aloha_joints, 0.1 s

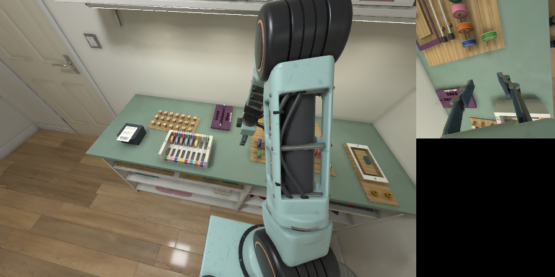R joints -25 34 -19 117 28 16 74, 535 72 943, 29 1 -96, -96 -1 -29, 66. Torso joints 433. Base. Camera -6 151 1563, 62 13 -78, 20 -98 0
[-0.439, 0.588, -0.329, 2.038, 0.493, 0.282, 1.296, 0.48, 0.433, 0.000, 0.000, 0.000]

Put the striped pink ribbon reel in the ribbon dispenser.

[-0.262, 0.585, -0.268, 2.029, 0.493, 0.290, 1.165, 0.48, 0.433, 0.000, 0.000, 0.000]
